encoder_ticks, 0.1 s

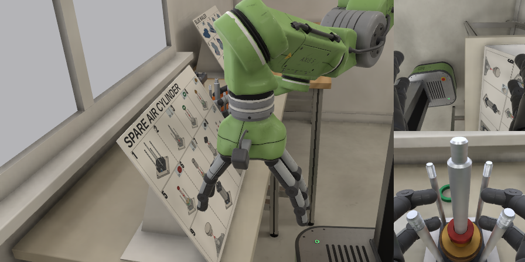R joints -56 -19 38 61 87 73 -19, 500 42 912, 93 -13 -34, -14 -99 0, 45, tips 19 -30 130, 18 30 130, -18 30 130, -18 -30 130. L joints 55 14 43 52 126 141 -119, 371 610 983, 0 0 -100, 98 -18 0, 126, tips 18 74 147, 18 -74 147, -18 -74 147, -18 74 147. Torso joints 807. Base. Camera 357 1086 1339, 17 -88 -44, -99 -15 -8
1415,1834,2475,2744,3034,2877,1830,45,19,-30,130,18,30,130,-18,30,130,-18,-30,130,2673,2212,2533,2643,3480,3648,689,126,18,74,147,18,-74,147,-18,-74,147,-18,74,147,807,0,0,2048

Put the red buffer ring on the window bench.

1416,1843,2458,2730,3031,2864,1855,34,19,-24,130,18,26,130,-18,25,130,-18,-26,130,2673,2211,2534,2642,3479,3649,688,126,18,74,147,18,-74,147,-18,-74,147,-18,74,147,807,0,0,2048
